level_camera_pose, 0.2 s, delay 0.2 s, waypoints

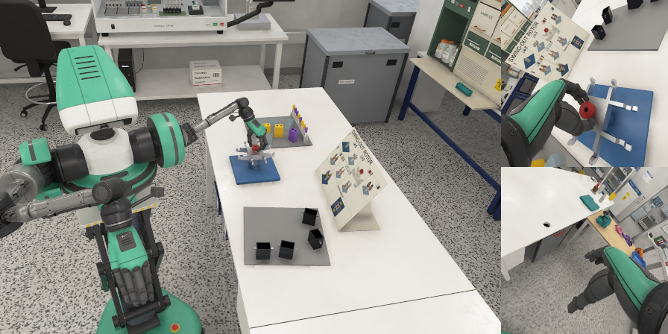R -219 790 578, 0 100 0, 48 0 -88, 96, tips 15 -12 123, 21 106 124, 4 106 125, -13 107 122, -28 104 102. L 81 1102 1585, -1 100 1, -84 -1 54, 37, tips 16 -21 124, 24 -73 125, 7 -72 125, -10 -42 56, -22 -41 51. Base. Camera 1245, 3 61 79, 100 -5 0
R445698395500600500548500412096t500500500i500500500m500500500r500500500l500500500 L520775646499600501416499554037t500500500i500500500m500500500r500500500l500500500 B500500500

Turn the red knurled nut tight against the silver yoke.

L520776646499600500405499469041t499502500i500499500m500497500r500503503l501503503
